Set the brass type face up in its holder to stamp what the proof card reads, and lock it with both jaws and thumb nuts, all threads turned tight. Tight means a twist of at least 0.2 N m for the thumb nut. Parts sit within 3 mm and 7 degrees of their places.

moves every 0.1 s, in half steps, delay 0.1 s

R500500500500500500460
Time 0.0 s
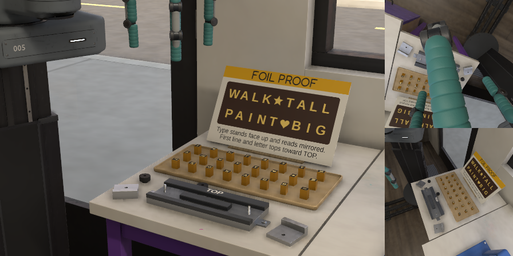C521 R493559483500600501419500441128e452467522

R508520507500496500460
R520552517500488500460
R543576537499476498460
R569584559497462495460
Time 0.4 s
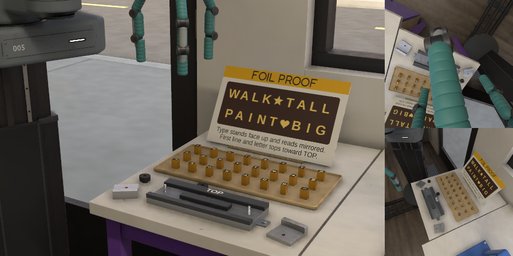C521 R496566485500600501423500436113e455468521

R587584577496452493460
R595584589496446493460
R600586593496442493460
R602586593496442493460
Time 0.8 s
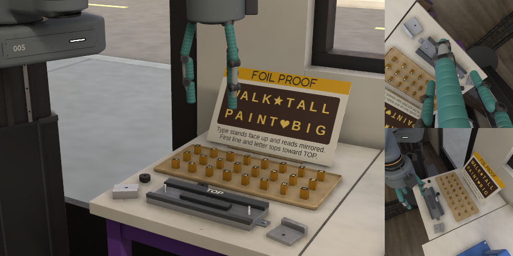C521 R514585503503600499452501412077e469473525

R603586592496442491460
R603586592496442491468
R602586593495442494500
R602586593496442496500
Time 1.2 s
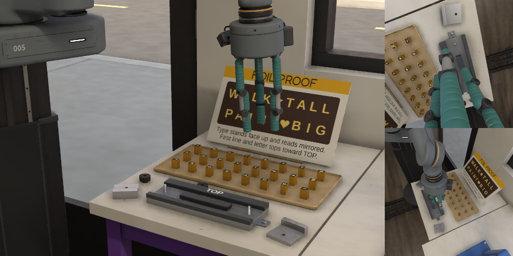C521 R536605523507600499494499400041e489486533

R602586593496444496500
R601586591494444496500
R590584583495448498500
R573580567496458497500
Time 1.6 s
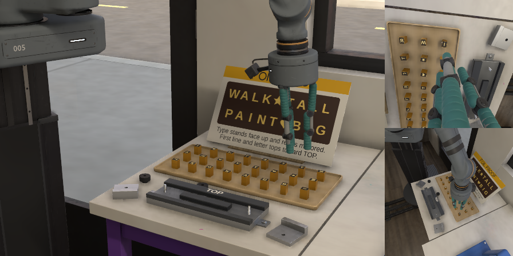C521 R557624542508600499536496407031e506507546

R549566540497472495500
R525546519500486496500
R512522505
hold
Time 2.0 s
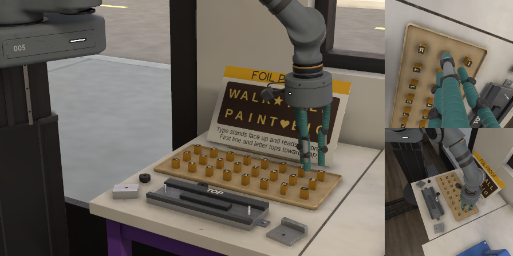C521 R565637550508600499551495414031e512527554

R504500500
R502500499499500498500
R500500500
hold
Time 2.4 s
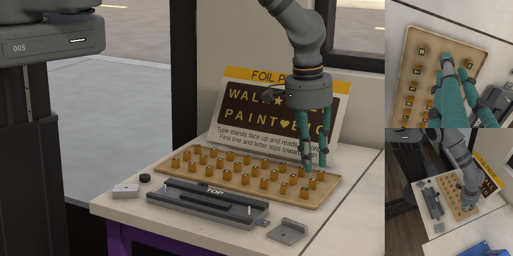C521 R566637550509600499551494414031e512528554

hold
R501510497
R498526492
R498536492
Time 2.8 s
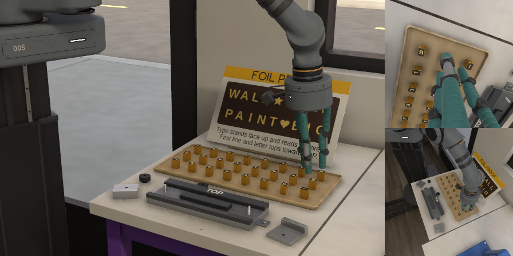C521 R566639550509600499551494414031e512528554

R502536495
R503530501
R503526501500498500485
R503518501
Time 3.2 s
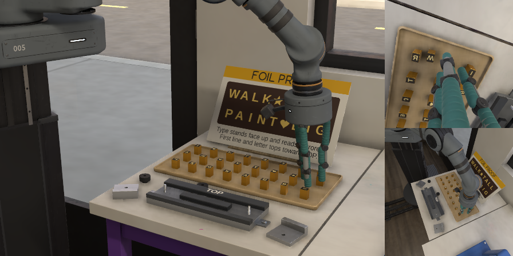C521 R566646549509600499551494414031e512536553

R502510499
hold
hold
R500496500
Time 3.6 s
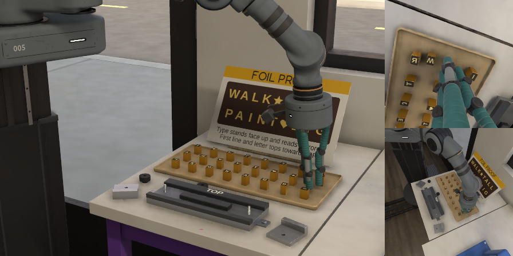C521 R566648549509600499552494415017e512539553

R500482500
R500468500499500498515
R500464500
R503468505501500497500
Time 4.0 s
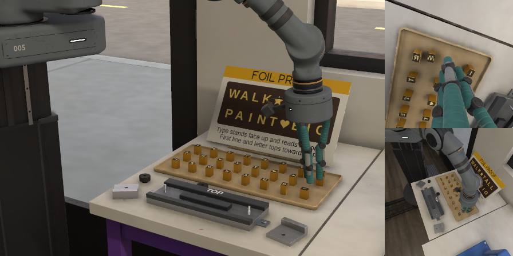C521 R566643549510599499552494415019e512535553

R508482512501498497500
R513496518498494496500
R516506523498494496500
R518510522498494496500
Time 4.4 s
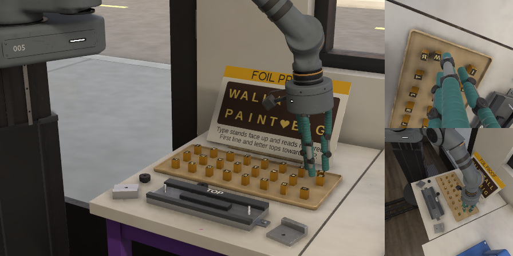C521 R568640552513599499554492416032e512530554

R512510514
R505510506500498496500
hold
hold
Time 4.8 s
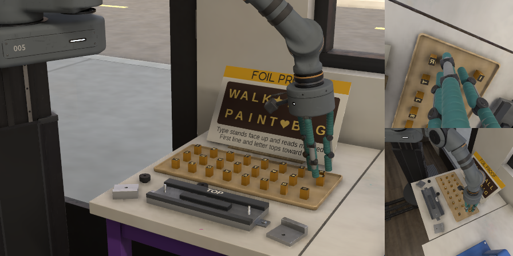C521 R570643555515599499556490418032e512533557

hold
hold
R502512499
R504522498
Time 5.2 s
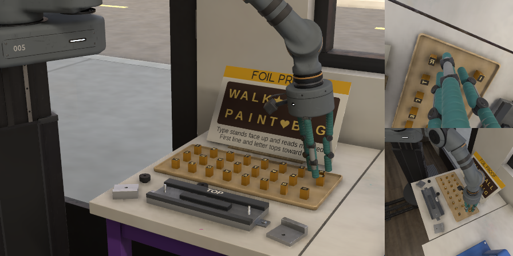C521 R571643555516599499556490418032e512533557

R505524497
R506522499500500500485
R504514498
R503506501
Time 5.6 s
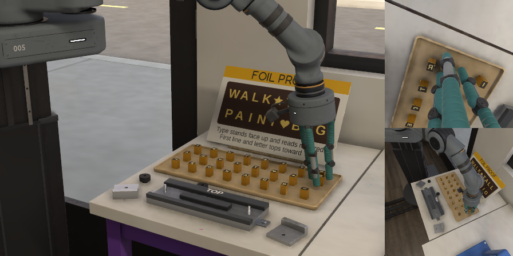C521 R571648554515599499556491418030e512540557

hold
hold
hold
R500500500500500500494
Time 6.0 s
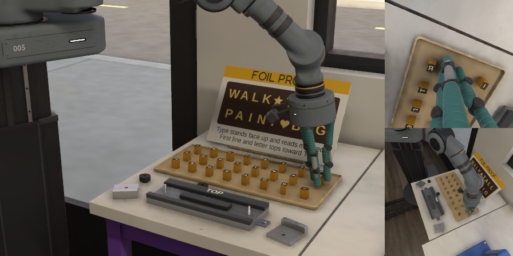C521 R572648554515599499556490418021e512541557

hold
hold
R500484500
R497464499
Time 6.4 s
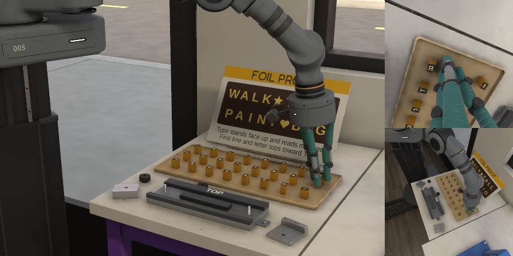C521 R571648554515599499556490418020e512541557

R495452498499504503500
R487452495501510506500
R469470486504526507500
R446490476506544508500
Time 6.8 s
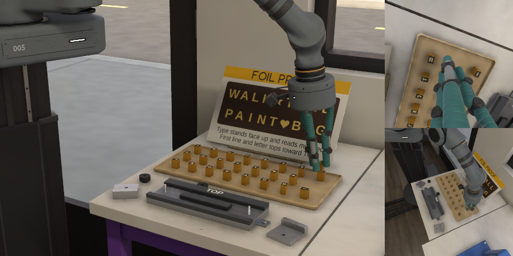C521 R570638554513599498551492414020e512531557

R419500467507564505500
R400502456507582505500
R392500453505588506500
R388502453506590508500
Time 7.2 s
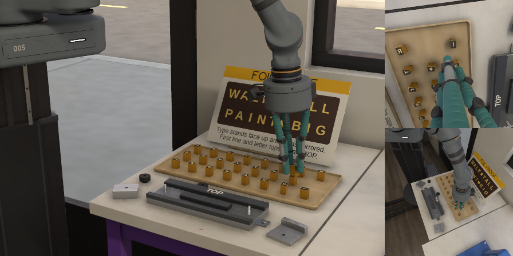C521 R551638545509600497500497400020e510518551

R388502455507590505500
R393502455505588502500
R415502464504570500500
R442502477503548501500
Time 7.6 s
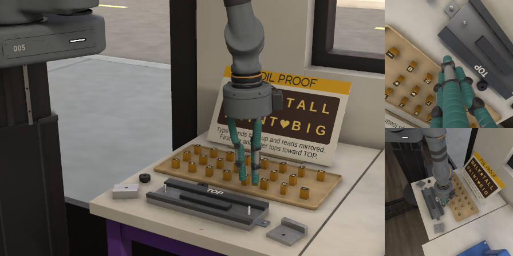C521 R528638535506600497439502421020e506508542

R454500480501538502500e493492490
R457502481501538502500e488498495
R462508481501534502500
R475516481500526500500
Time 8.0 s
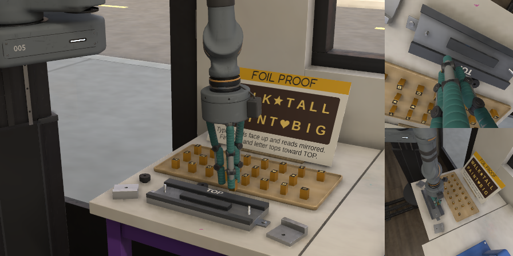C521 R518638531505600498418503443020e503506538

R492518484500516500500
R505516491
hold
hold
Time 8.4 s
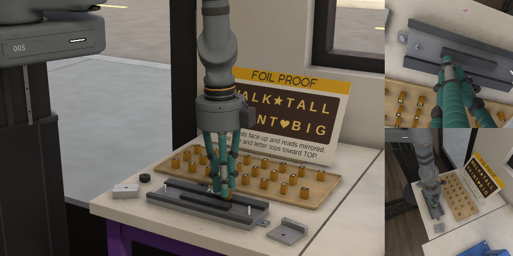C521 R516642529505600498413503451020e502510536

hold
R500500500
hold
R504504503500498500500
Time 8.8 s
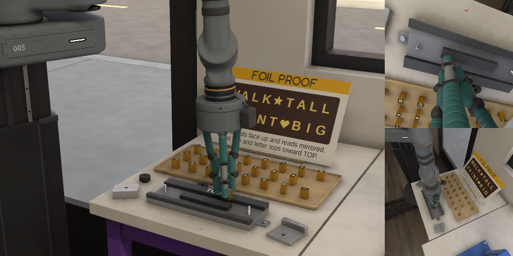C521 R516642529505600497413503451020e502510536

R506506504498496501500
R505508502
R504510500
R504508498
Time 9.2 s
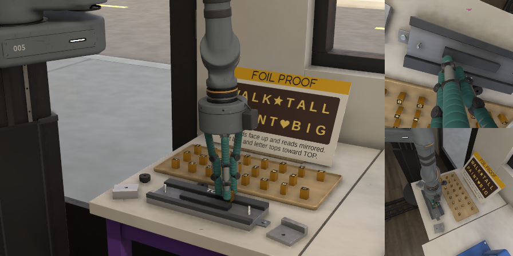C521 R517644529504600497414502449020e502511538

R504510500
R503506501
hold
hold
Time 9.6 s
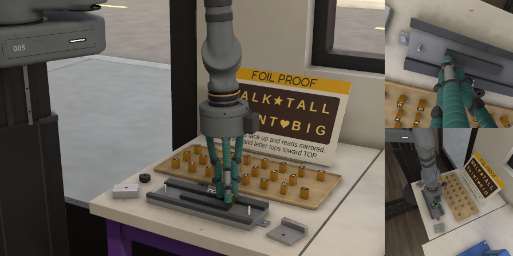C521 R517645529504600497414502449020e503513537

R501500502502500499510
R501500502502500499506
hold
hold
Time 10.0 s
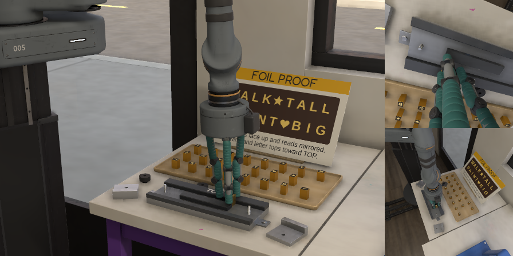C521 R518645529505600497414503449027e503513537

hold
hold
R500486500
R500472500500498500500
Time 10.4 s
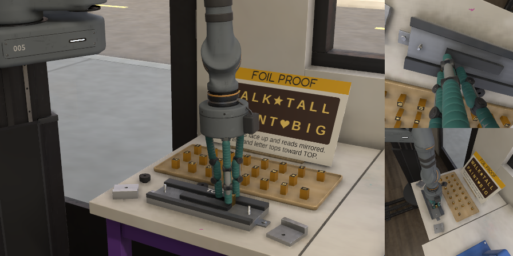C521 R518645529505600497414503449027e503513536

R501474502501496502500
R498484505502492504500
R503492514502476504500
R505498524502458504500
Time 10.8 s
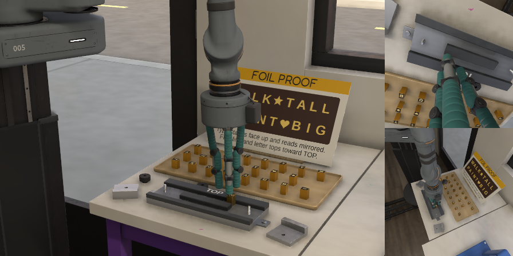C521 R518640530503600498417501444027e503508536

R510500538500436504500
R514502547500416504500
R517502552502404504500
R517500552502402504500
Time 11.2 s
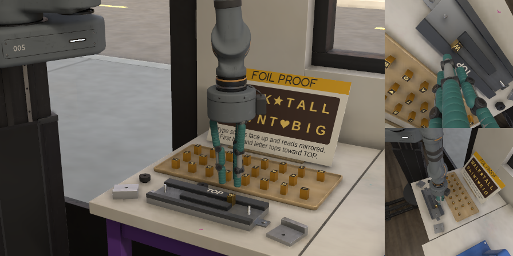C521 R521640538501600498457499410027e506508541

R518500554502400504500
R518500554501400502500
R519500551500400500500
R519500551500402500500
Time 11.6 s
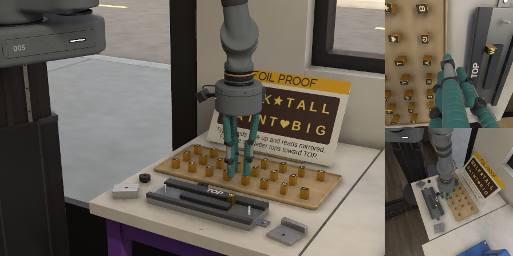C521 R525640550500600500532500405027e507509550

R516504546500416500500
R513510536500432500500
R509514522500456500500
R504514509502480499500
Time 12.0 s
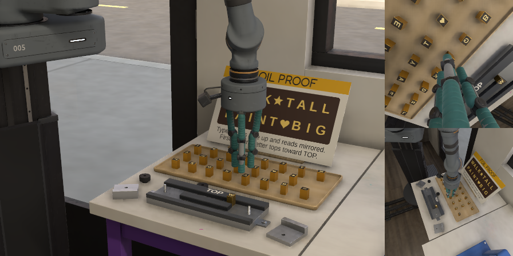C521 R528641559500600499580500439027e508511557

R502508504502492499500
R500502500
hold
hold
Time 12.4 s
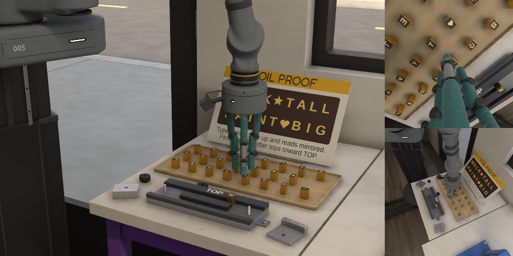C521 R528643559500600500583500444027e508513558

R501510497500502500500
R499518494500504500500
R498522496
R500520500500500500490
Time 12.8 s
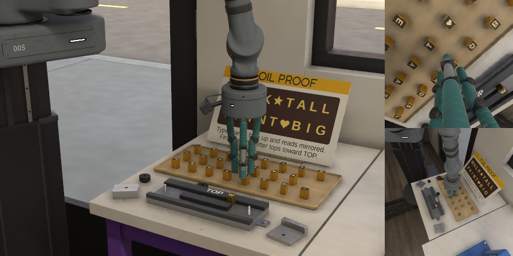C521 R528645559500600500582500443027e509514558

R500514500
hold
hold
R500502500
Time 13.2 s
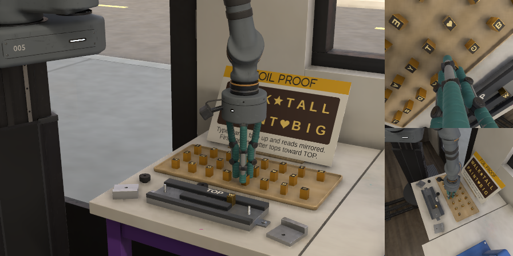C521 R528648559500600500582500443021e509517558

hold
hold
R500500500500500500506
hold
hold
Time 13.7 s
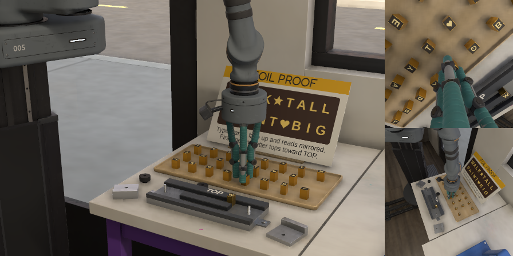C521 R528648558500600500582500443020e509517558

R500484500
R500464500
R496452497
R494452492
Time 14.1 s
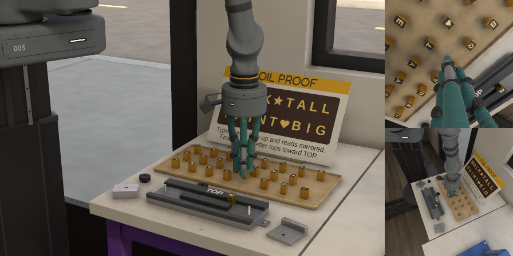C521 R528642558500600500582500443020e508514557

R486470476
R473490455501496502500
R463500434500494500500
R454500420500494500500
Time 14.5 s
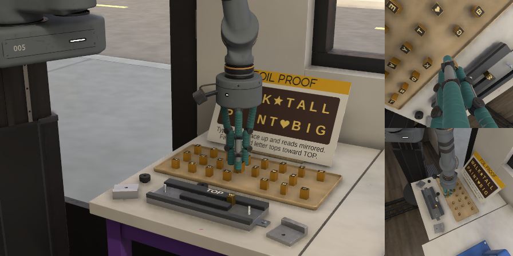C521 R524637551500600500583500445021e505507553

R452500421500494500500
R458502429
R473510446498496501500
R487518464
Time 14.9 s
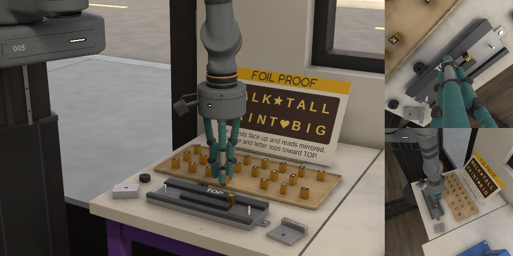C521 R514637535501600500585500448020e501505538

R499520480
R505516491
R505508497500500500500
hold
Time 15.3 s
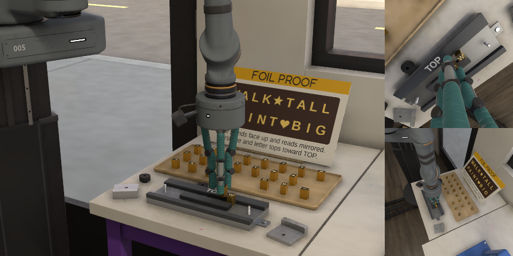C521 R514641531500600500586500449020e502509533

hold
hold
R499502498
R500506496
R502508495500502500500
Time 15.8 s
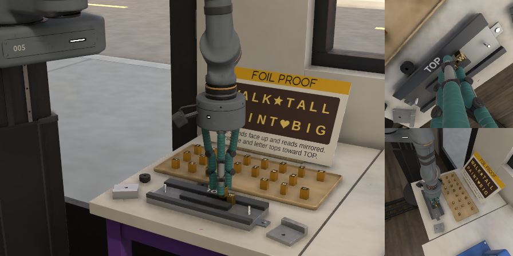C521 R514642531500600500586500449021e502509533

R502510495
R503510496
R504510498
R502508499
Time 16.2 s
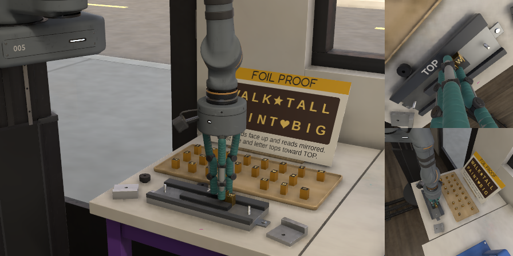C521 R514644530500600500585500448020e502512532

R502504499
hold
hold
R500500500500500500510
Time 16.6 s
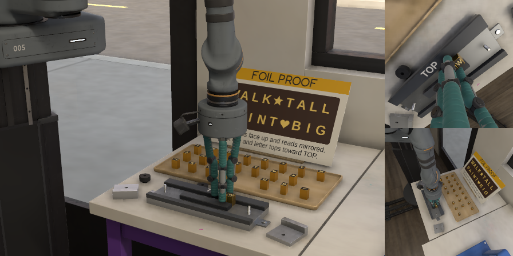C521 R515645530500600500585500448021e503513532

R500500500500500500506
hold
hold
hold
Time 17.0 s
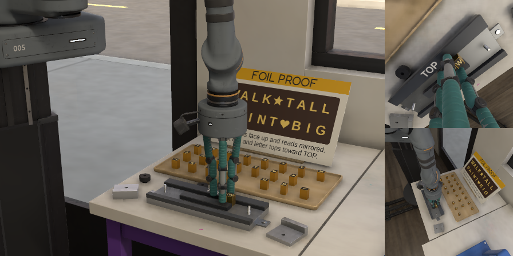C521 R515645530500600500585500448027e503513532

hold
R500486500
R500474500
R500474504500498500503
R502482513501494502500
